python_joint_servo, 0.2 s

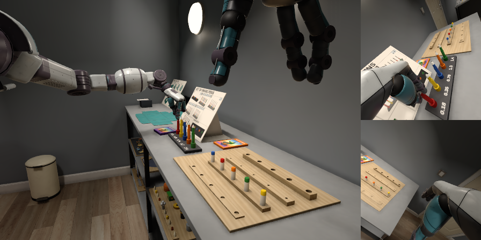R joints 42 108 -4 130 88 -61 43, 546 -408 406, 0 0 -100, 100 0 0, 119, tips 21 -14 152, 30 130 154, 6 130 155. L joints 77 63 -46 68 104 -66 -57, 787 561 126, 6 -4 -100, -66 75 -7, 0, tips 9 -48 153, 34 -62 155, 9 -56 87. Torso joints 462. Base. Camera 323 -657 415, 36 90 -23, 93 -37 -2
right.servo_j([0.739, 1.892, -0.062, 2.272, 1.540, -1.058, 0.757])
right.gripper.move(0.119)
right.move_thumb(0.021, -0.014, 0.152)
right.move_index(0.030, 0.130, 0.154)
right.move_middle(0.006, 0.130, 0.155)
left.servo_j([1.342, 1.091, -0.801, 1.182, 1.820, -1.154, -1.001])
left.gripper.move(0.000)
left.move_thumb(0.009, -0.048, 0.153)
left.move_index(0.034, -0.062, 0.155)
left.move_middle(0.009, -0.056, 0.087)
torso.move(0.462)
base.move(0.000, 0.000, 0.000)

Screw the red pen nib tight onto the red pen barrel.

right.servo_j([0.741, 1.892, -0.063, 2.272, 1.541, -1.058, 0.757])
left.move_thumb(0.012, -0.042, 0.153)
left.move_index(0.032, -0.071, 0.155)
left.move_middle(0.009, -0.056, 0.086)
